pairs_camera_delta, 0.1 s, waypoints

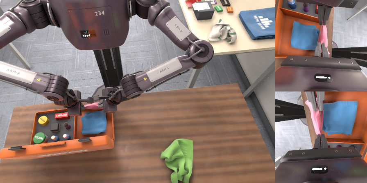R -278 80 927, 4 27 96, 12 95 -28, 3. L -185 68 929, -58 29 76, -12 -95 28, 3. Base. Camera 939, -2 -51 -86

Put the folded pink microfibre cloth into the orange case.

R: position x=+1 y=+41 z=+11 rotation rx=+2.5 ry=-0.3 rz=+0.2 grip=-3 | L: position x=+1 y=+41 z=+11 rotation rx=+2.5 ry=-0.5 rz=+0.3 grip=-3 | base forward=+0 left=+1 turn_left=+0.0
